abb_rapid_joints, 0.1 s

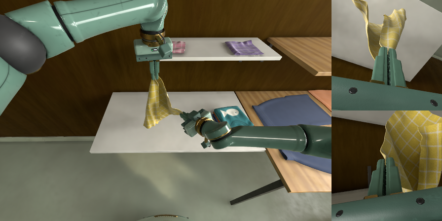R joints 66 43 -97 117 8 -55 85, 503 -78 991, 77 44 -46, -57 80 -19, 2. L joints 106 10 -91 68 135 -116 109, 538 41 1173, 6 2 -100, -21 98 1, 2. Torso joints 408. Base. Head 0 48. Camera 123 0 1444, 67 0 -74, 0 -100 0
T_ROB_R: MoveAbsJ [65.8,43.5,-97.2,116.5,8.4,-55.0,85.5], vmax, fine, tool0;
T_ROB_R: g_MoveTo 1.9;
T_ROB_L: MoveAbsJ [105.5,9.8,-90.9,68.1,135.3,-115.9,108.9], vmax, fine, tool0;
T_ROB_L: g_MoveTo 1.8;
Set_torso [408.2];
Set_base [0.0,0.0,0.0];
Set_head [0.1,47.9];

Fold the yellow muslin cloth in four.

T_ROB_R: MoveAbsJ [72.5,44.7,-101.7,118.2,15.7,-53.6,80.5], vmax, fine, tool0;
T_ROB_R: g_MoveTo 0.0;
T_ROB_L: MoveAbsJ [104.4,11.8,-89.2,71.2,133.8,-116.8,102.6], vmax, fine, tool0;
T_ROB_L: g_MoveTo 0.3;
Set_torso [409.0];
Set_base [0.0,0.2,0.0];
